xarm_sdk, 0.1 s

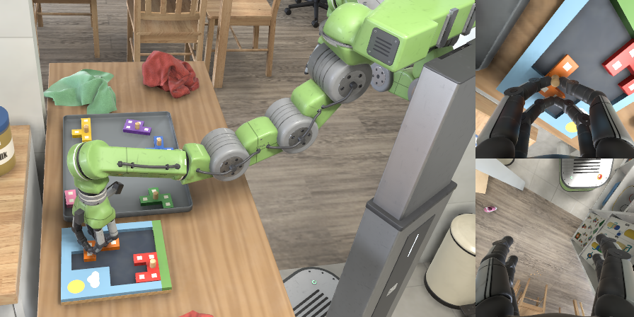R 444 -288 116, 0 0 -100, 0 100 0, 126, tips 18 -74 147, 18 74 147, -18 74 147, -18 -74 147. L 274 734 43, -1 1 -100, -97 -23 0, 8, tips 18 12 146, 18 -11 146, -18 -6 145, -18 4 145. Base. Camera -515 1166 1051, 52 -58 -63, -67 -73 12
right.set_servo_cartesian([443.5, -287.9, 116.3, -180.0, -0.1, 180.0])
right.set_gripper_position(850)
right.move_thumb(18.4, -73.8, 146.7)
right.move_index(18.4, 73.6, 146.7)
right.move_middle(-18.4, 73.6, 146.7)
right.move_ring(-18.4, -73.6, 146.7)
left.set_servo_cartesian([273.8, 733.6, 42.8, 179.8, 0.9, -76.9])
left.set_gripper_position(51)
left.move_thumb(18.4, 12.2, 146.3)
left.move_index(18.4, -11.4, 146.1)
left.move_middle(-18.4, -5.8, 145.3)
left.move_ring(-18.4, 4.4, 145.4)
base.move(0.0, 0.0, 0.0)

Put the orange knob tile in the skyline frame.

right.set_servo_cartesian([443.6, -288.1, 116.2, -180.0, 0.0, 180.0])
left.set_servo_cartesian([274.1, 734.0, 42.6, 179.8, 0.9, -76.9])
left.set_gripper_position(91)
left.move_thumb(18.4, 16.1, 146.6)
left.move_index(18.4, -14.7, 146.6)
left.move_middle(-18.4, -9.3, 146.1)
left.move_ring(-18.4, 7.9, 146.3)
